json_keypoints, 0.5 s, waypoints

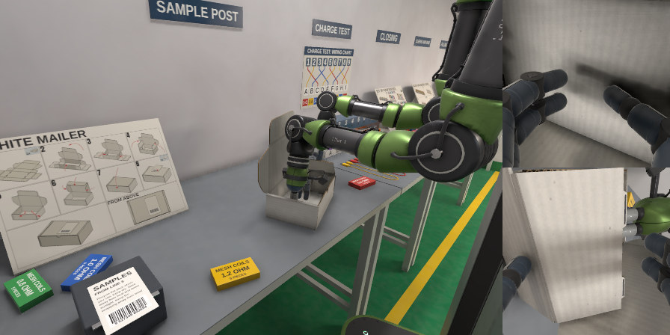R 415 -122 114, 0 84 -54, 1 54 84, 98, tips 0 -58 146, 12 57 147, -12 57 147. L 418 9 28, 0 -42 -91, 1 91 -42, 31, tips 0 24 145, 12 -24 146, -12 -24 146. Base. Camera 223 739 432, 41 -83 -37, -89 -45 0
{"right": {"points": [414.9, -223.2, 178.8, 414.6, -153.5, 64.8, 415.5, -90.3, 164.2], "thumb": [0.0, -57.9, 145.7], "index": [11.5, 57.3, 146.6], "middle": [-11.5, 56.7, 146.9]}, "left": {"points": [417.7, 58.7, 137.1, 418.0, 32.0, 17.4, 417.4, -14.3, 38.5], "thumb": [0.0, 23.6, 144.8], "index": [11.5, -24.4, 146.5], "middle": [-11.5, -24.2, 146.4]}, "base": [0.0, 0.0, 0.000]}

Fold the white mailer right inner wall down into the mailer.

{"right": {"points": [434.6, -247.0, 146.1, 434.4, -151.6, 58.1, 435.1, -117.3, 150.8], "thumb": [0.0, -59.0, 145.5], "index": [11.5, 34.9, 146.6], "middle": [-11.5, 36.4, 146.9]}, "left": {"points": [416.7, 60.8, 123.6, 416.3, 45.6, -1.7, 415.4, -25.7, 31.7], "thumb": [0.0, 51.1, 147.5], "index": [11.5, -24.4, 146.6], "middle": [-11.5, -23.7, 145.8]}, "base": [0.0, 0.2, 0.000]}
